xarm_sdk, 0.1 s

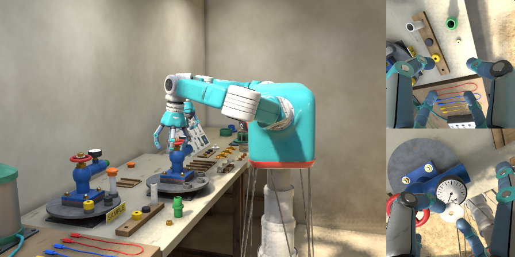R 402 -34 255, -2 -2 -100, -100 -9 2, 25, tips 0 -18 111, 79 0 120, 0 20 111, -79 0 120. L 386 379 275, 14 0 -99, -97 -22 -14, 62, tips 0 38 123, 37 0 123, 0 -38 123, -38 0 123. Base. Camera 101 1750 605, 15 -97 -19, -99 -15 -2
right.set_servo_cartesian([401.6, -34.3, 255.0, 179.0, -0.8, -84.6])
right.set_gripper_position(166)
right.move_thumb(0.0, -17.8, 110.5)
right.move_index(79.5, 0.0, 120.1)
right.move_middle(0.0, 20.1, 110.6)
right.move_ring(-78.9, 0.0, 120.4)
left.set_servo_cartesian([386.5, 378.5, 275.0, -172.1, -1.7, -77.3])
left.set_gripper_position(418)
left.move_thumb(0.0, 37.7, 122.6)
left.move_index(37.4, 0.0, 122.9)
left.move_middle(0.0, -37.7, 123.3)
left.move_ring(-37.7, 0.0, 123.0)
base.move(0.0, 0.0, 0.0)

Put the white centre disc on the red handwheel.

right.set_servo_cartesian([413.4, 25.1, 255.6, 179.1, -0.3, -83.1])
right.set_gripper_position(66)
right.move_thumb(0.0, -15.6, 109.0)
right.move_index(79.1, 0.0, 120.2)
right.move_middle(0.0, 16.3, 108.7)
right.move_ring(-79.1, 0.0, 119.9)
left.set_servo_cartesian([386.4, 378.4, 274.9, -172.2, -1.7, -77.3])
left.move_thumb(0.0, 37.1, 122.6)
left.move_index(37.7, 0.0, 122.9)
left.move_middle(0.0, -38.3, 123.4)
left.move_ring(-37.9, 0.0, 123.0)
base.move(-0.1, 0.0, 0.0)
